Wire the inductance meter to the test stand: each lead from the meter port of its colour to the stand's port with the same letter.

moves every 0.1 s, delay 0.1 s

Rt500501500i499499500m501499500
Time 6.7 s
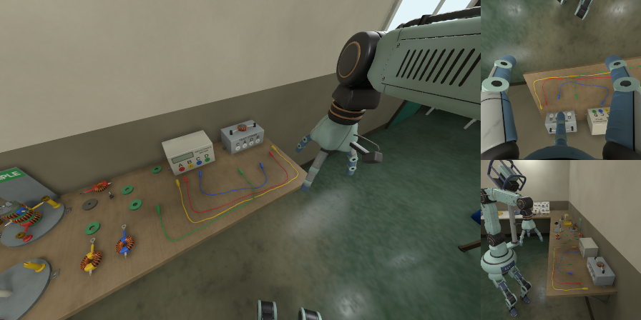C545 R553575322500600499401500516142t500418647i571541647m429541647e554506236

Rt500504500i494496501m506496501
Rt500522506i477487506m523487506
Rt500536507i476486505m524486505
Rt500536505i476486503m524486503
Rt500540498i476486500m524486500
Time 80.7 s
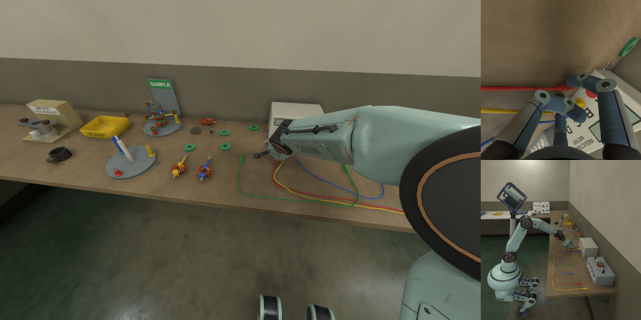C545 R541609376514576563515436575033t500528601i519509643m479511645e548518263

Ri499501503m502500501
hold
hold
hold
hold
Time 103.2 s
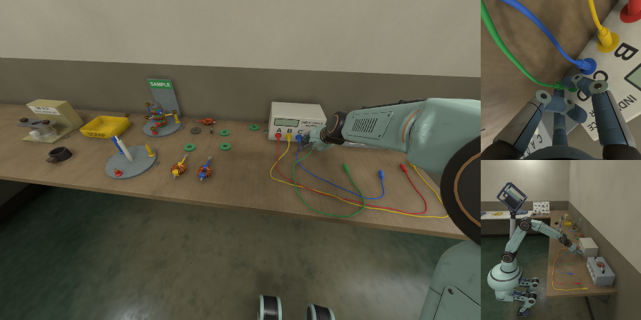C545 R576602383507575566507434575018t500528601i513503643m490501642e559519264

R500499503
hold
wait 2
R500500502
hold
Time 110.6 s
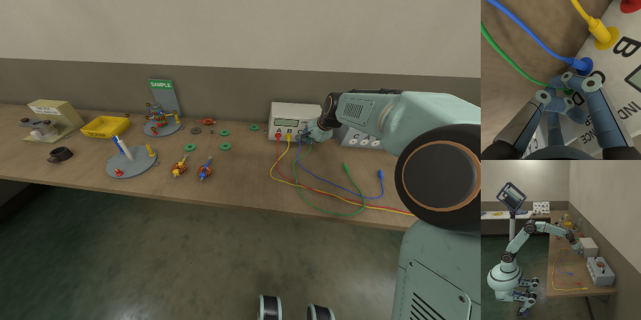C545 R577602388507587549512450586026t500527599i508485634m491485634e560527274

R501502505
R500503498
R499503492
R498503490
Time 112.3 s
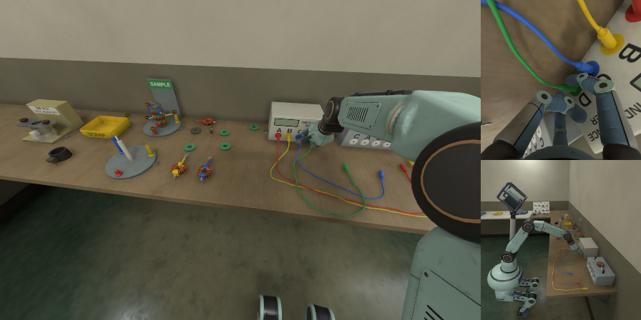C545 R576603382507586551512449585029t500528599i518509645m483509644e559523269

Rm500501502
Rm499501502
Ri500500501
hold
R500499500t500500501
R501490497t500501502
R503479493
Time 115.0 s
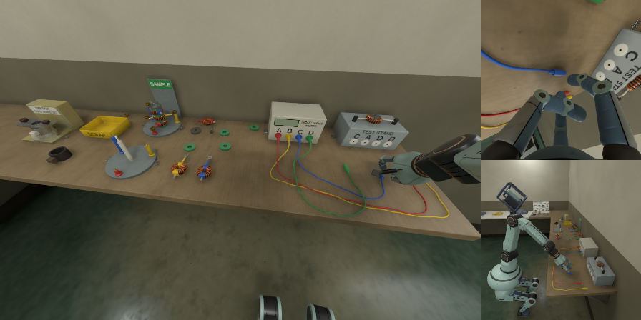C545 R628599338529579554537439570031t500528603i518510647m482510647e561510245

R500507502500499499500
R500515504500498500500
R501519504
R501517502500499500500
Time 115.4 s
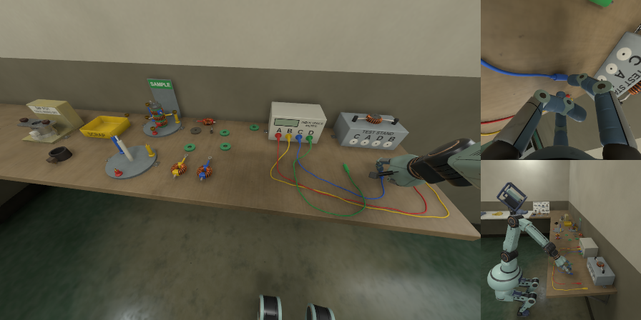C545 R628604339528579555536439570031t500528603i518510647m482510647e563511247

R500513500
R500509499
R500505500
hold
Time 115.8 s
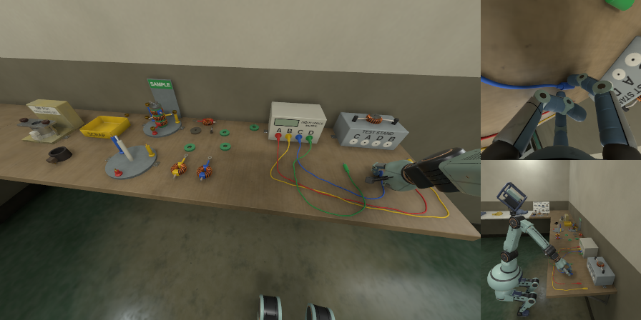C545 R628609339528579555535438571031t500528603i518510647m482510647e565512249

hold
R500498500
R500497500i501500500
hold
R501501500
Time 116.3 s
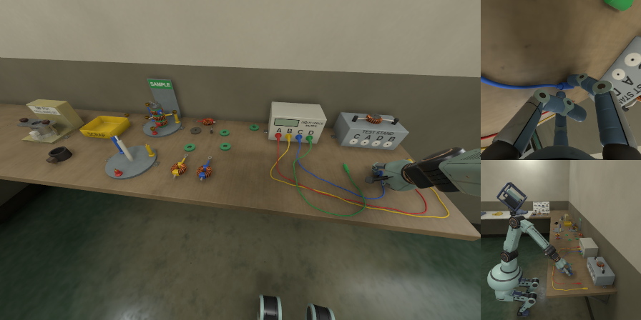C545 R628608339528579555535438571031t500528603i518510647m482510647e564512249

hold
hold
hold
Ri491495498m509495498
Ri487493493m513492493
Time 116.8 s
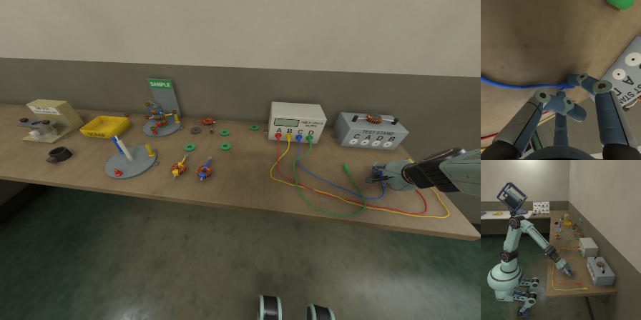C545 R628608339528579555535438571029t500528603i517510646m483510646e565512249

Ri487493493m513493493
Ri487493492m513493492
Ri487495492m514495492
Ri486496492m514497492
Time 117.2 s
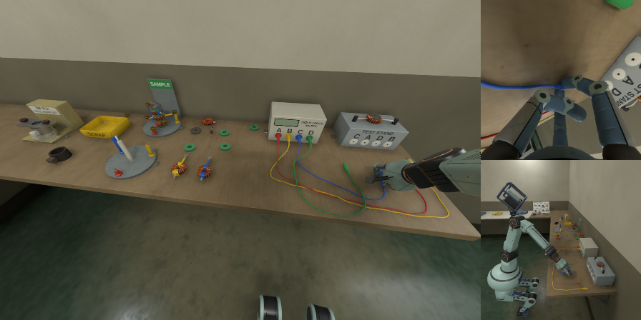C545 R628608340528579555535438571018t500528603i511504643m489503643e565512249

hold
Ri486498493
Rt500500497
Rm514499493
hold
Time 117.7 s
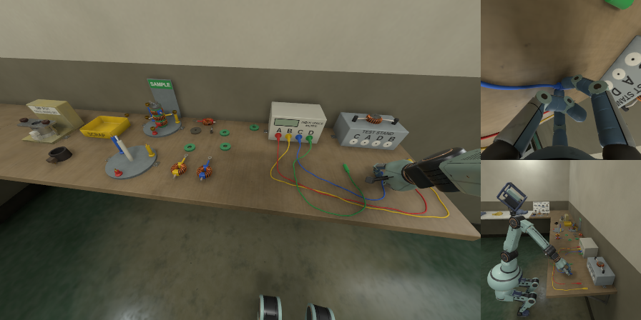C545 R628608340528579555535438571018t500528600i511503643m489503643e565512249

hold
Ri503503499m496503499
Ri506504499m494504499
Rt500500501m494503499
Rt500500502i506503499m494503499
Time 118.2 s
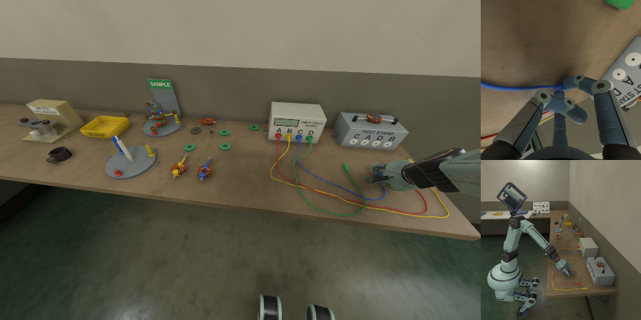C545 R628608339528579555535438571025t500528600i515506642m485506641e565512249

Rt500500502i506504502m494505502
Ri503503504m498504504
Rt500500498i499501503m502502503
Rt500499497i498500502m502500502
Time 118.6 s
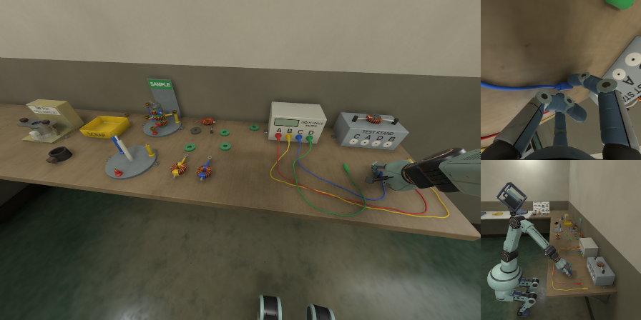C545 R628608339528579555535438571032t500528601i520510645m481510645e565512249

Ri498500502m501500502
hold
Ri500501501
Rt500500501
R499500500
R499499498500501500500t500501502
R499498496500502500500t500501502
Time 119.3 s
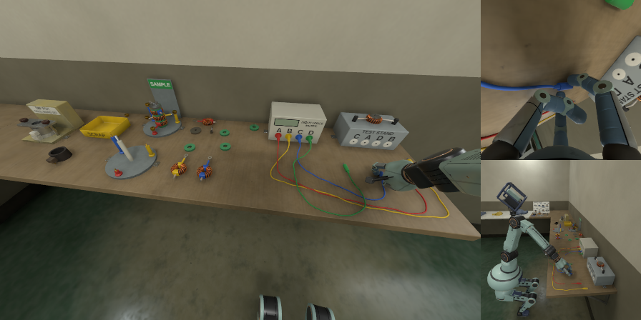C545 R628608339528579555535438571031t500527600i518510646m481510646e564512248

R499500497t500501502
R499502499
R500502500t500500501
hold
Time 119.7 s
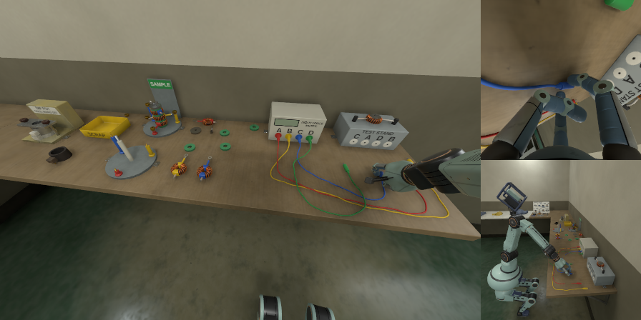C545 R628608338528579555536438570031t500529602i518510646m481510646e564512248

hold
hold
R500501500
hold
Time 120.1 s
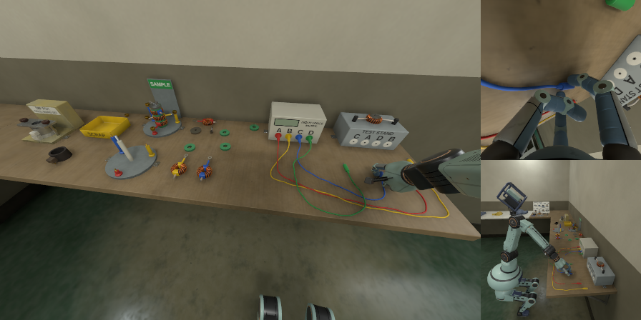C545 R628608338528579555536438570031t500528603i518511646m481510646e564512248

hold
hold
Ri491495499m507497501
Ri487493493m513493493
Ri487492493m499500500
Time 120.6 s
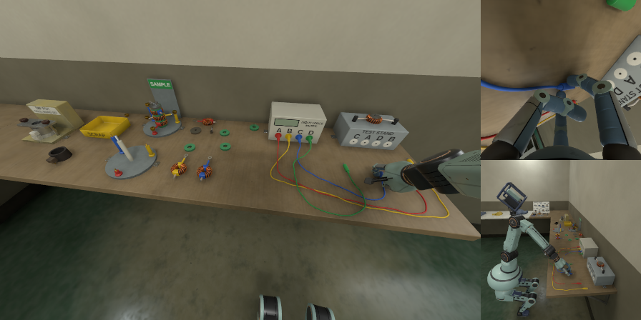C545 R628608338529579555536438570024t500528603i512507645m486509646e564512248

Ri487492492m511493495
Ri487494492m513493493
Ri487495491m514493492
Ri486497491m512494492
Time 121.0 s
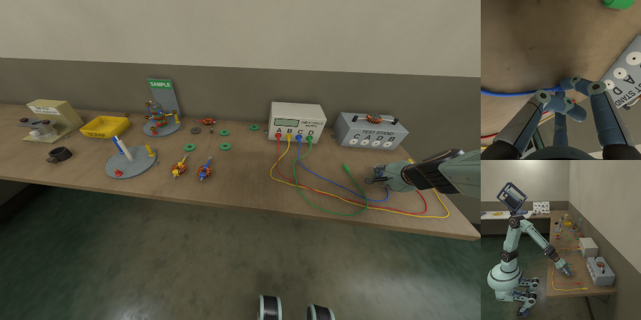C545 R628608338529579555536438570019t500528603i509502642m486506645e564512248

Rt500500497m512496493
Rt500499497m512497494
hold
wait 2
Ri506504499m494504499
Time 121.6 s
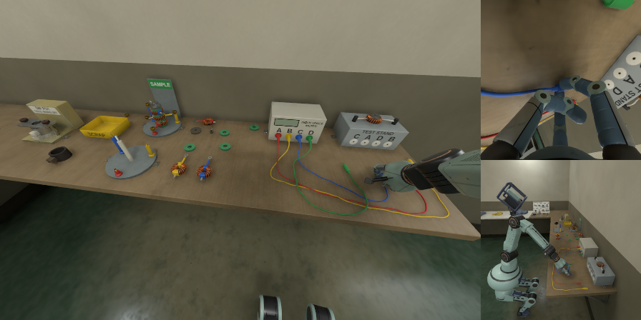C545 R628608338529579555536438570018t500527600i509501641m486505644e564512248

Rt500501501
Rm494503499
Rt500501502i508505501m494504500
Ri507506504m499502502
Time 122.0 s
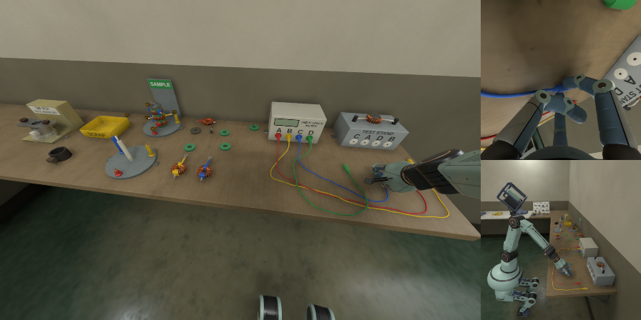C545 R628609338528579555536438570028t500528601i515506640m480509643e564512248

Rt500499499i503504504m502501503
Rt500499498i499501503
Rt500499498i498500503
Rt500500499i500501503m501500501
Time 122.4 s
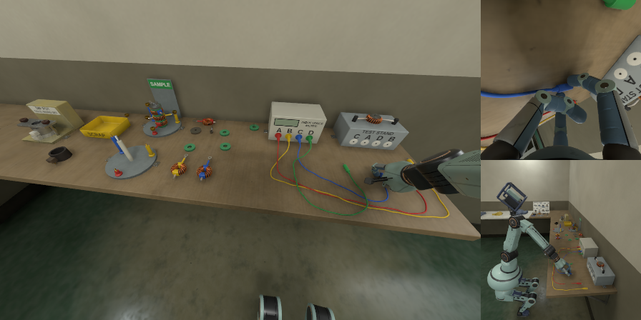C545 R628609338528579555536438570030t500527600i518509645m481510646e564512248

hold
Rt500500501i500501501
Rt500500501
R500500499500499500500t500500502
R501499496499495499500t500501502
R502498494499491498500t500501502
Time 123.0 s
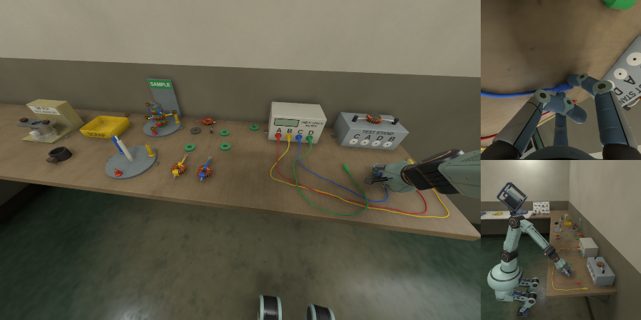C545 R628609338528579555535439571031t500528601i518511647m481510647e564512248

R501499496499493498500
R501501498
R500502500
hold
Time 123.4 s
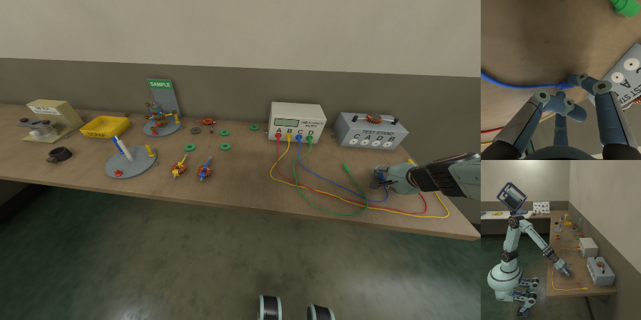C545 R628608337525579556528439574032t500529602i518511647m481510647e564511247

hold
Ri501499500
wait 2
Ri501499499
Ri502498499
hold
Ri501499500
Ri500500501
Rm507496501
Ri499501501m513493493
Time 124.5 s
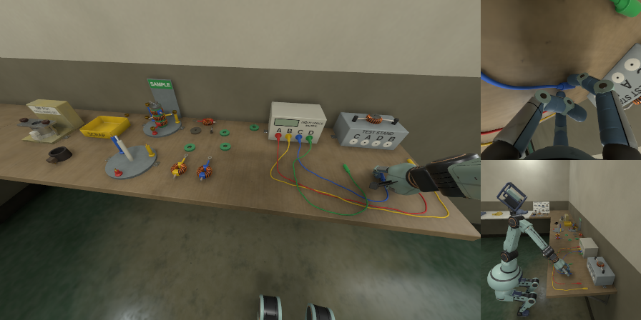C545 R628608337525579556528439574032t500529602i519510646m482510647e564511248

R500501500m513493493
Ri493497500m497501500
Ri500499500m508495498
Ri501500500m512493491
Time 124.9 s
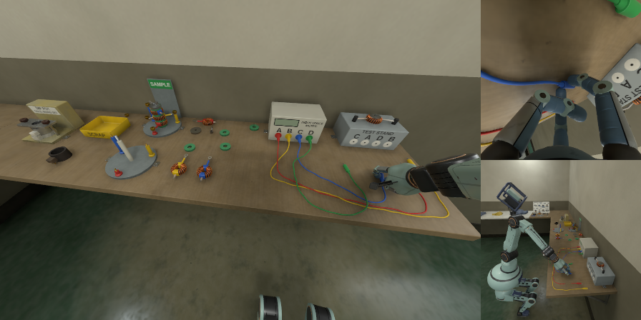C545 R628608337525579556528439574024t500529602i517511647m490506644e564511247

Ri500499499m513493492
Ri488493495m512493491
Rm512495490
Rm513496490
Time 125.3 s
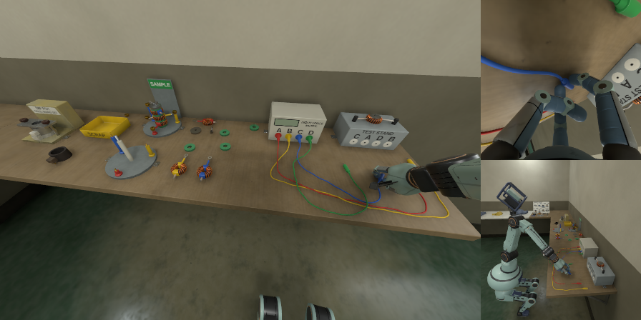C545 R628608337525579556528439574019t500529603i519511647m498499638e564511247

Rt500499498i488493495m512499491
Rt500499497i492493496m505504499
Ri497493498m499506504
Ri500493499m496505506
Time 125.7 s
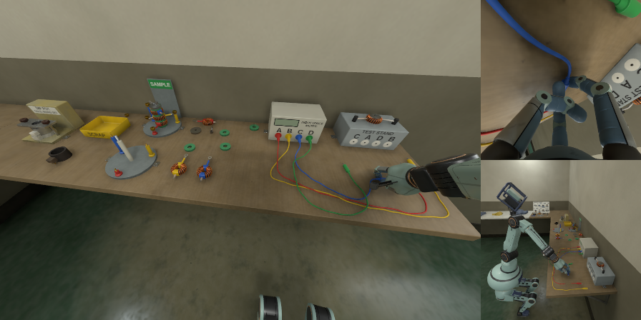C545 R628609337525579556528439574022t500528600i514511647m508492629e564511248

hold
hold
hold
hold
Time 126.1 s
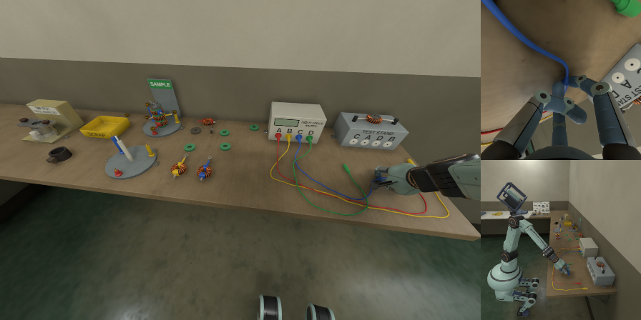C545 R628608337525579556528439574021t500528599i515511647m505493632e564511248

hold
Rt500501502i499496499m499502502
Rt500500499i500499500m488506509
Ri500499500m488507509
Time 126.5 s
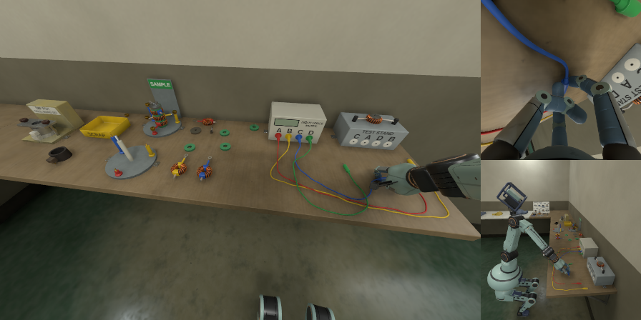C545 R628608337525579556528439574021t500528601i515511647m504493633e564511247

Ri500499500m488508509
Ri498499499m488508508
Rt500500501i497498499m487508508
Ri495497497m486507507
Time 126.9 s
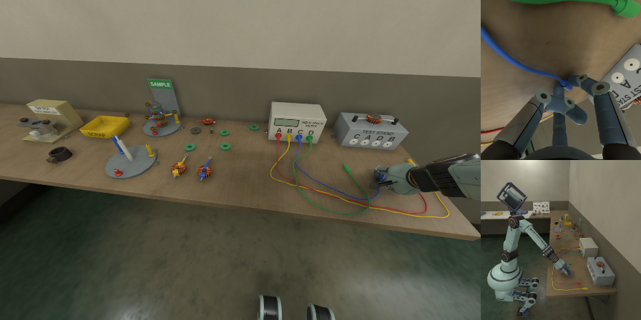C545 R628608337525579556528439574020t500528599i517512648m494500640e564511247

Rt500500501i495497497m485505506
Rt500500502m483503505
Ri501500500m482501504
Rt500501503i503502502m482499503
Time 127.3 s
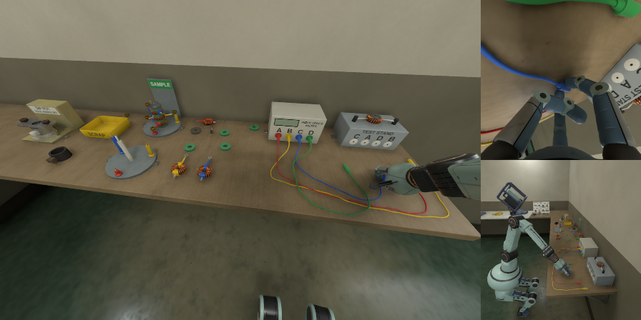C545 R628608337525579556528439574027t500528600i512509645m480507646e564511247

Rm487497501
Rm496495499
R501501500500500501500m505494497
Ri503500500m509501499
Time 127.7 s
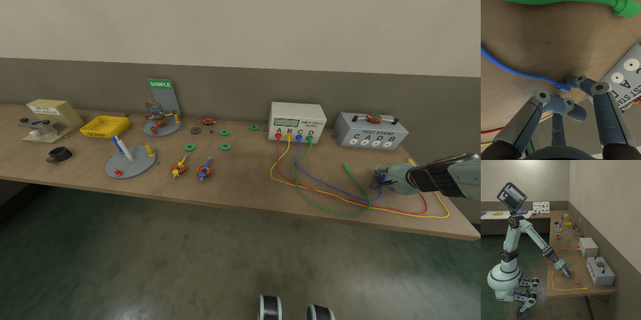C545 R628608337525579556528438574037t500529603i515511647m469508648e564511247

Rm517504498
Rm516504498
Ri502500500m515503498
Ri503499500m502500500
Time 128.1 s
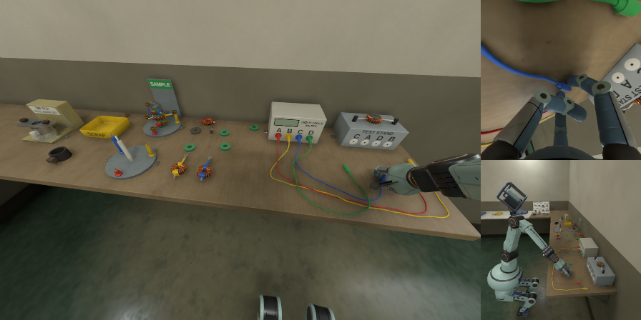C545 R628609337525579556528439574029t500529603i517511647m485512646e564511248

Ri504498500m496499501
Ri504498499
Rm496499501
Ri502499499
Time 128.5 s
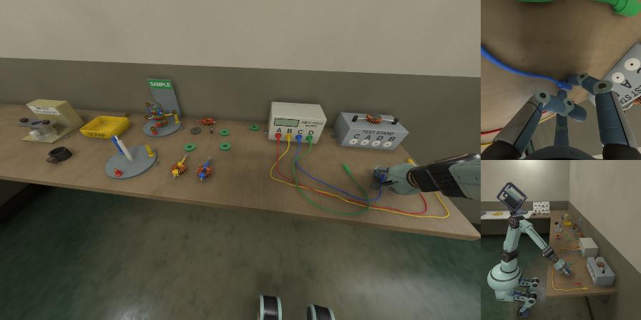C545 R628608337525579556529439574031t500529603i520510646m484511646e564511248

Rt500500499i499500500
Ri497501501m499500500
Ri494501502
Ri492501501
R500499500
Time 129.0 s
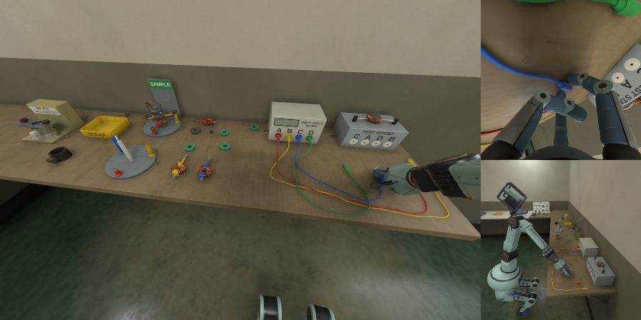C545 R628608337525579556528439574031t500529602i517511647m482510647e564511248

R500492500
R500484500i502499500
R500479500i505499500
R500480500
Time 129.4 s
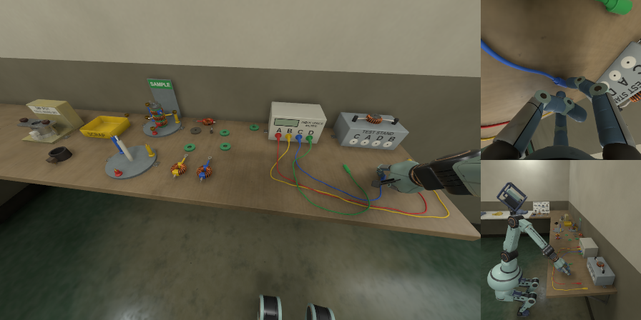C545 R628604337525579556528439574029t500529602i514511647m482510647e563510245

R500488500
R500497500
hold
hold
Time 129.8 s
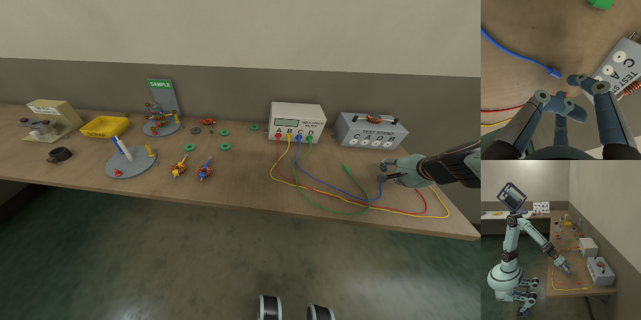C545 R628600336525579556529439574031t500529602i517510647m482510647e562510244

R498503500500506500500
R495507499500512500500i501500499
R494508499501515501500
R496508500501516501500
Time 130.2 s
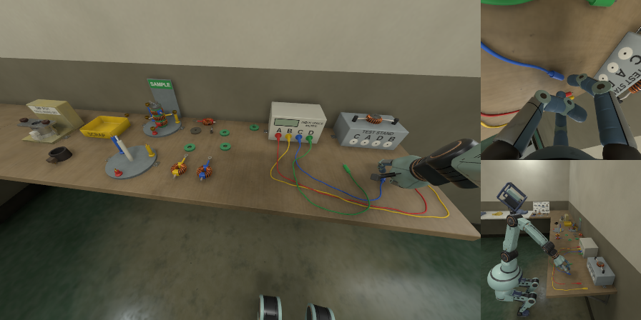C545 R627602336532579552539439569031t500529602i518510646m482510647e561510244

R497509501501514501500
R497511501500512500500
R499512500500507500500
R500512500
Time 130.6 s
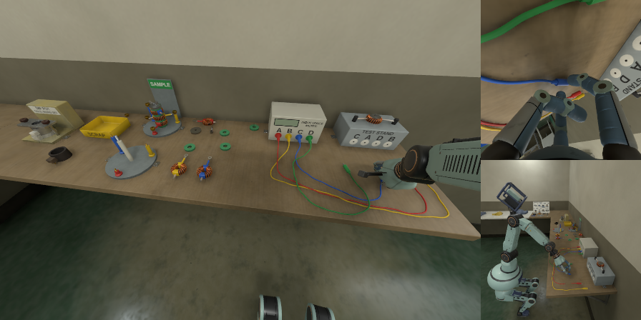C545 R626607336541579546550439561031t500529602i518510646m482510647e561510246

R500508499
hold
hold
hold
Ri494497500m507496500
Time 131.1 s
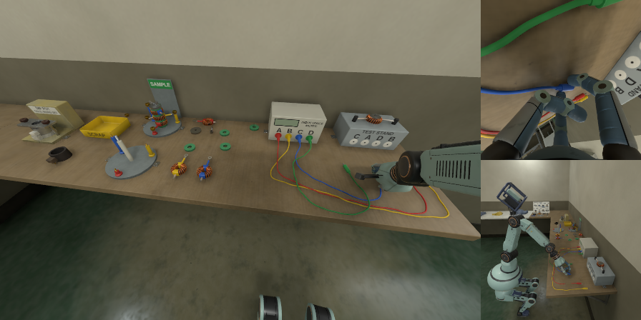C545 R626609336541579546551439561031t500529602i518510646m482510647e561511247

Ri487493493m513492493
Ri487493493m513492493
Ri487493492m503498500
Ri487495492m513494492
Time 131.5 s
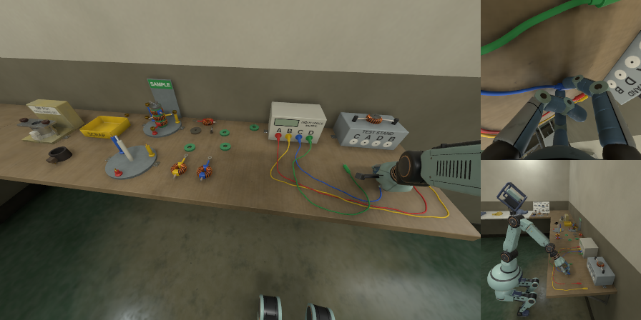C545 R626608336541579546551439561020t500529602i511504643m488505644e561511247

Ri486496492
Ri488497493m515493490
Rt500499498i487499493m514495492
R500501500t500499497
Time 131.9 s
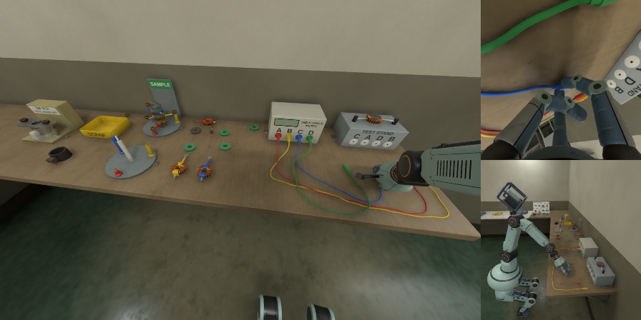C545 R626608336541579546550438561019t500528602i511503642m489503643e561511247

Rm513496493
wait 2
R500490501
R500479502500498500500
R501471506500493500500
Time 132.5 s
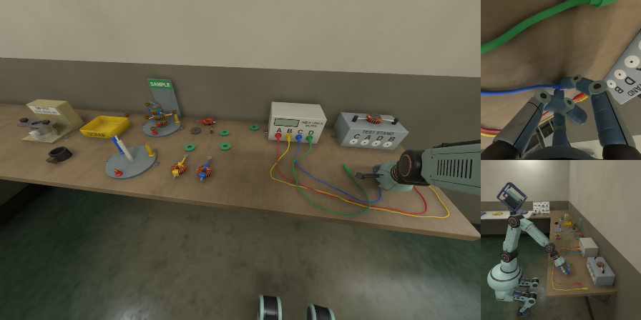C545 R626605336540579546550439561018t500528599i511503642m488502643e560510245

R501468512500489500500
R500471518500485500500
R500478522500483500500
R501486526501483500500
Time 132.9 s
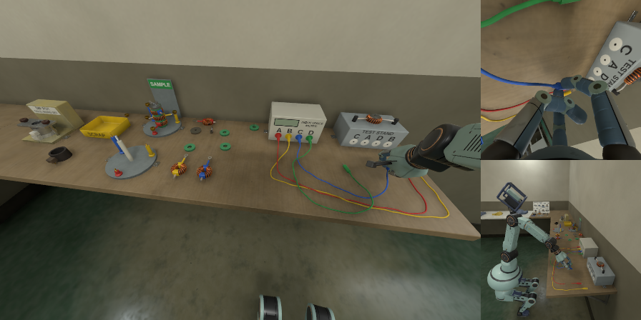C545 R626592344529579554536439570018t500528599i511503642m488502643e561510245

R501491529501483500500
R501498532500483500500
R501503533500483500500
R502507531500487500500
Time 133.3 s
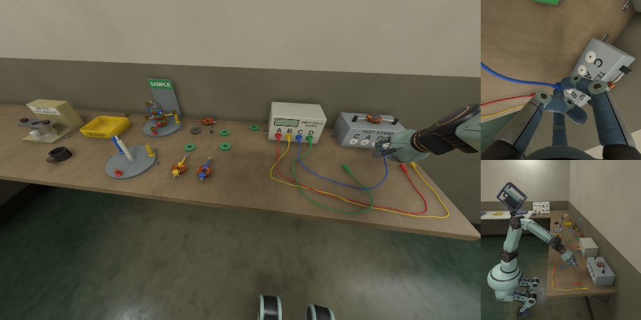C545 R626590355516579559520439577018t500528599i511503642m488502643e568515254

R503508528501491501500
R502508522
R501507514
R500504507
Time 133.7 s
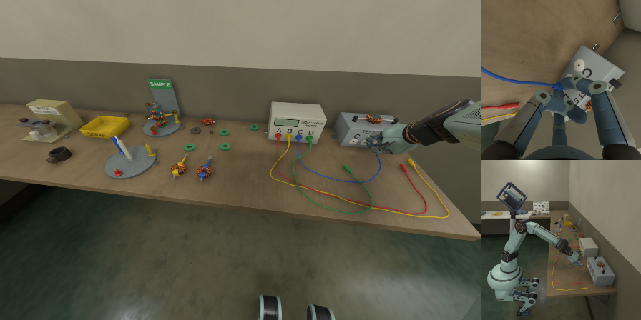C545 R627593366509579561512439578018t500528599i511503642m488502643e573520261

hold
hold
hold
R498503500500499499500t500500501
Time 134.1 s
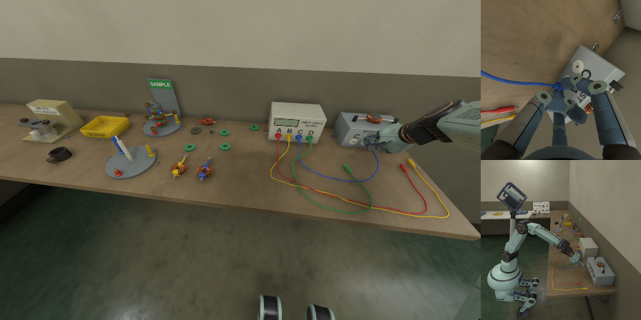C545 R627594367509579561512438578018t500528599i511503642m488502643e573521261

R495507501t500500502
R492510503501498500500
R491512504t500501502
R491512505500498501500
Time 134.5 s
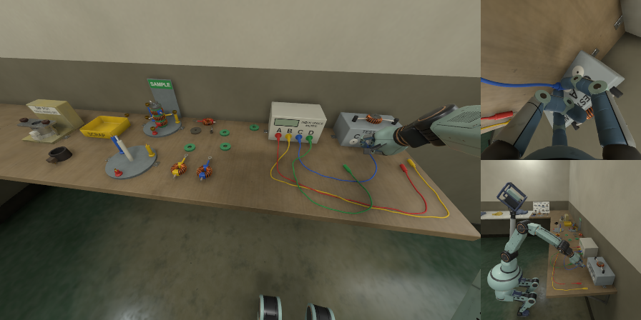C545 R624598369508578562510438578018t500528601i511503642m488502643e573521262

R492510505
R494508505501499500500
R495506505
R497504505500499500500
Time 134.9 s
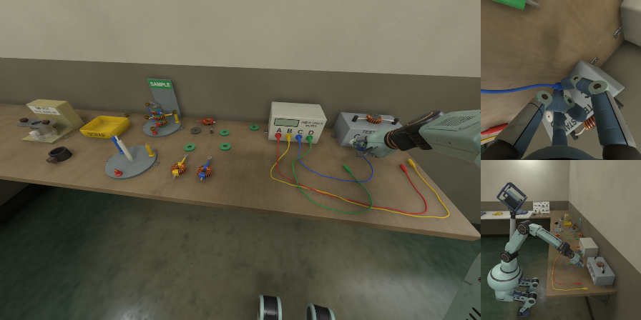C545 R621602371506578562509437577018t500529602i511503642m488502643e573522264

R499502506
R500501506
R501500506
R501500507
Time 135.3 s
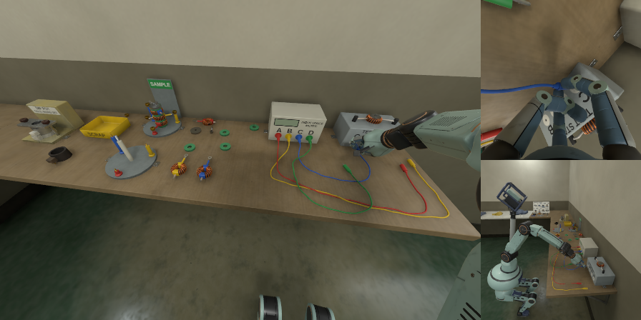C545 R621602373506578562508437578019t500529602i511503642m488502643e574524266

R501500507
R501499506
R501499505
hold
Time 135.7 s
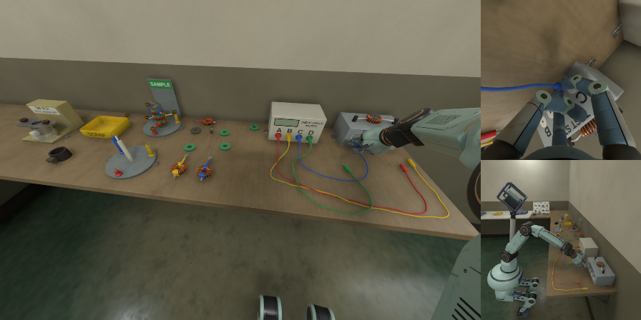C545 R621602376506578562508438578018t500529602i511502641m488501643e574525267

hold
hold
hold
R501501502
hold
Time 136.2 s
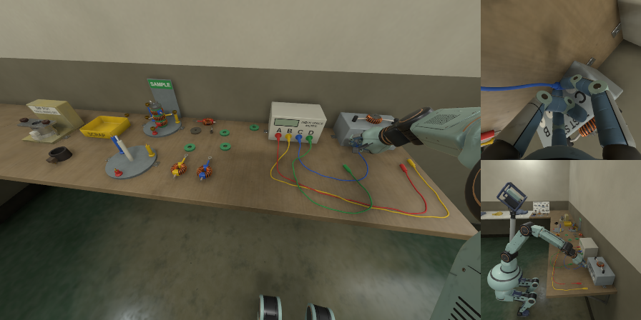C545 R621602376506578562508438578018t500529602i511502641m488500642e575525268

hold
hold
Ri487497497m513500496
Ri481493487m520496487
